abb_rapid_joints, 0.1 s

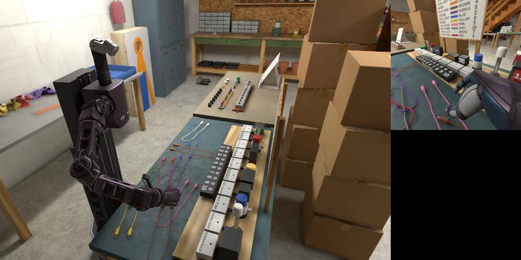R joints 25 64 -22 68 118 -69 -22, 469 -364 108, -17 65 -74, 97 25 0, 18, tips 13 18 104, 12 61 105, 5 36 63, -9 34 55, -18 33 50. Torso joints 671. Base. Camera 701 -1062 838, -16 85 -50, 99 17 -2
MoveAbsJ [25.0,64.1,-21.8,68.3,118.3,-68.9,-22.3], vmax, fine, tool0;
g_MoveTo 17.6;
Set_thumb [12.7,18.2,104.1];
Set_index [12.5,60.5,104.9];
Set_middle [5.3,36.4,62.8];
Set_ring [-8.6,33.7,55.1];
Set_little [-17.5,32.6,50.2];
Set_torso [671.1];
Set_base [0.0,0.0,0.0];

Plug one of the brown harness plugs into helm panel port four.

MoveAbsJ [23.3,65.3,-20.8,67.4,118.6,-69.0,-24.7], vmax, fine, tool0;
g_MoveTo 17.9;
Set_thumb [12.8,18.0,104.2];
Set_index [12.4,60.6,104.8];
Set_middle [5.2,36.4,62.9];
Set_ring [-8.7,33.7,55.3];
Set_little [-17.8,32.6,50.1];
